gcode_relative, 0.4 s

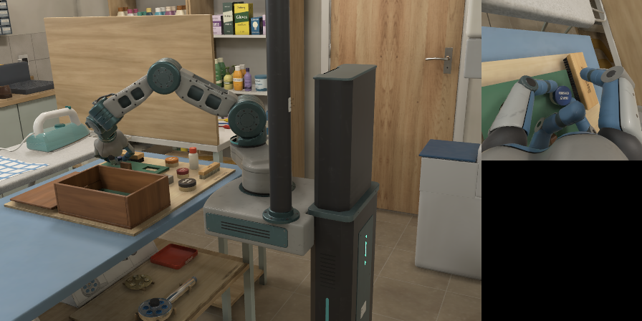R 709 -98 42, 40 -58 -71, -82 -58 1, 31, tips 0 -24 158, 57 0 157, 0 26 158, 24 0 98. Base. Camera -557 1188 584, 48 -82 -31, -87 -49 -4

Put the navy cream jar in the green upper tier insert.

G91 G1 X0.3 Y0.2 Z-0.3 A0.0 B0.0 C0.0 S16.4
M100 (thumb) 0.0 -5.0 0.9
M100 (middle) 0.0 5.2 0.9
